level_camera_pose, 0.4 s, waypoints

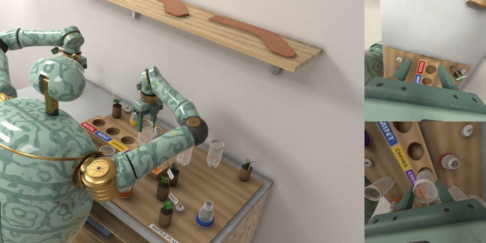R -28 771 1177, 0 100 0, 73 0 69, 53. L -354 728 1350, 0 100 0, 59 -1 81, 67. Base. Camera 929, 8 52 85, 99 -15 0
R493693544500600500573500569053 L412682587500600500559499581067 B500500500

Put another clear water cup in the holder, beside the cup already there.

R493704544500600500572500569052
